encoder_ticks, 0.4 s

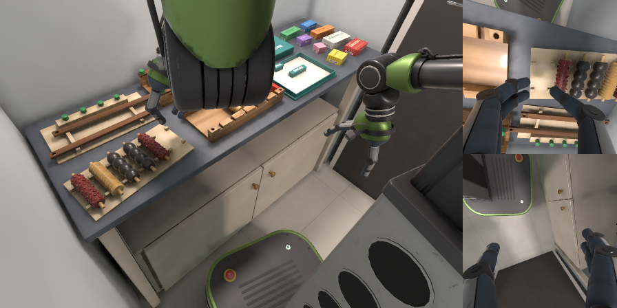R joints -6 -31 92 0 -89 0, 176 -211 804, 21 2 -98, 97 10 21, 126, tips 0 -75 146, 12 74 147, -12 74 147. L joints -14 -1 82 -36 -108 -56, 400 213 895, -4 8 -100, -38 92 9, 31, tips 0 24 145, 12 -23 147, -12 -23 147. Torso joints 835. Base. Camera -121 314 1350, 57 -31 -76, -43 -90 5
1985,1692,3096,2049,1040,2044,126,0,-75,146,12,74,147,-12,74,147,1886,2041,2977,1634,820,1406,31,0,24,145,12,-23,147,-12,-23,147,835,0,0,2048

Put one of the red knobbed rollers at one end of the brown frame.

1985,1692,3096,2048,1040,2044,126,0,-75,146,12,74,147,-12,74,147,1962,2028,2934,1580,879,1385,30,0,24,145,12,-23,147,-12,-23,147,835,0,0,2048
